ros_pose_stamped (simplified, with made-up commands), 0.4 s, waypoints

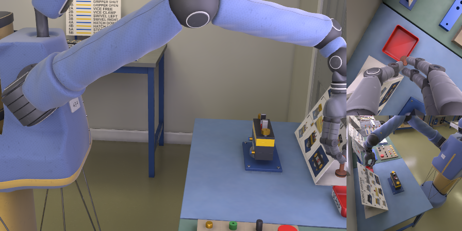R 968 -307 138, 7 -18 -98, -91 -41 2, 0, tips 0 -11 176, 15 14 178, -15 4 176. Base. Camera 500 -1492 680, -1 94 -34, 100 1 1
pose: {position: {x: 0.9683, y: -0.3072, z: 0.1377}, orientation: {x: 0.837, y: -0.539, z: 0.079, w: 0.060}}
gripper: {position: 0.0000}
thumb: {thumb_x: 0.0000, thumb_y: -0.0113, thumb_z: 0.1760}
index: {index_x: 0.0152, index_y: 0.0138, index_z: 0.1783}
middle: {middle_x: -0.0152, middle_y: 0.0040, middle_z: 0.1756}
base: {forward: 0.0000, left: 0.0000, turn_left: 0.000}

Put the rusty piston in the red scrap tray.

pose: {position: {x: 1.0129, y: -0.3486, z: 0.1097}, orientation: {x: 0.836, y: -0.538, z: 0.086, w: 0.064}}
gripper: {position: 0.0008}
thumb: {thumb_x: 0.0000, thumb_y: -0.0040, thumb_z: 0.1731}
index: {index_x: 0.0152, index_y: 0.0033, index_z: 0.1743}
middle: {middle_x: -0.0152, middle_y: 0.0041, middle_z: 0.1756}
base: {forward: 0.0001, left: 0.0001, turn_left: 0.000}
